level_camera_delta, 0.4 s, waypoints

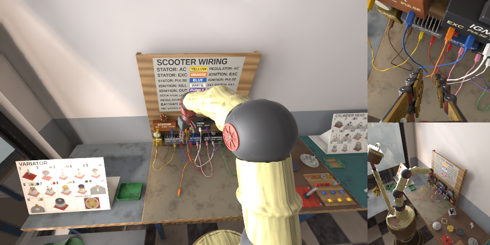R 13 612 577, -5 99 13, 89 -1 45, 23. Base. Camera 866, 0 65 76, 100 0 0

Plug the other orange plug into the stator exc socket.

R493526453500446501500 B500500500
